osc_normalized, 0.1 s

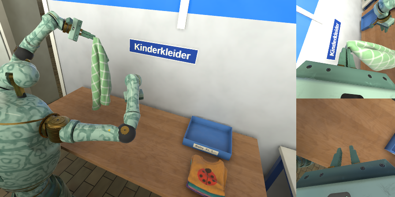R 494 -423 1074, 25 10 -96, 65 -76 9, 24. L 498 -144 1455, 63 -67 -39, -48 6 -88, 2. Base. Camera -297 -842 1665, 80 33 -51, 41 -91 6

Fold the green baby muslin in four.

[0.000, 0.000, 0.000, 0.000, 0.000, 0.000, 0.56, -0.001, 0.006, 0.001, 0.000, 0.000, 0.000, 1.00, 0.000, 0.000, 0.000]
